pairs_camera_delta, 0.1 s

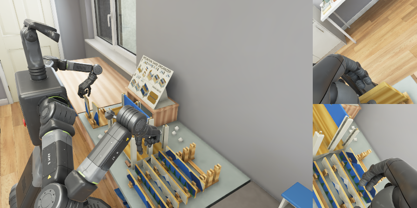R -46 168 837, -4 87 49, 47 -42 78, 36, tips 15 22 124, 24 72 126, 6 72 125, -10 40 66, -21 39 59. L -527 -61 1613, -4 87 49, 84 -24 48, 27, tips 15 -25 124, 23 -67 125, 7 -67 125, -9 -40 66, -21 -39 59. Base. Camera 1719, 4 -87 -49

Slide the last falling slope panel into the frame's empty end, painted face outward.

R: position x=+0 y=+0 z=+0 grip=+1 thumb thumb_x=+0 thumb_y=+0 thumb_z=+0 index index_x=+0 index_y=+0 index_z=+0 middle middle_x=+0 middle_y=+0 middle_z=+0 ring ring_x=+0 ring_y=+0 ring_z=+0 little little_x=+0 little_y=+0 little_z=+0 | L: position x=-1 y=+14 z=+9 rotation rx=-0.5 ry=-0.1 rz=+0.0 grip=-7 thumb thumb_x=+0 thumb_y=-2 thumb_z=+0 index index_x=+0 index_y=+4 index_z=+0 middle middle_x=+0 middle_y=+5 middle_z=+0 ring ring_x=+0 ring_y=+0 ring_z=+0 little little_x=+0 little_y=+0 little_z=+0 | base forward=+0 left=+0 turn_left=+0.0
